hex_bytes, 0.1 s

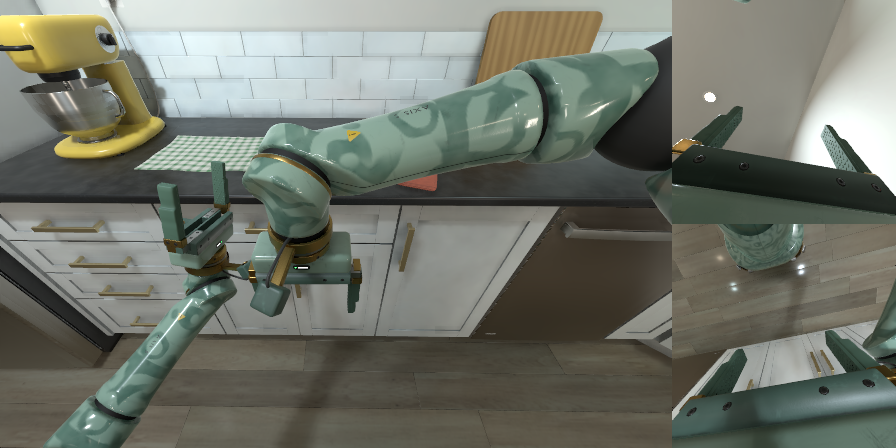R -38 326 210, 0 100 0, -100 0 0, 110. L -202 188 324, 13 -97 21, 10 23 97, 110. Base. Head 0 40. Camera 521, 0 64 77, 100 0 0

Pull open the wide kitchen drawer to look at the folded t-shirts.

8008008008008008000009BC8F175E705A449E6000800800800800800
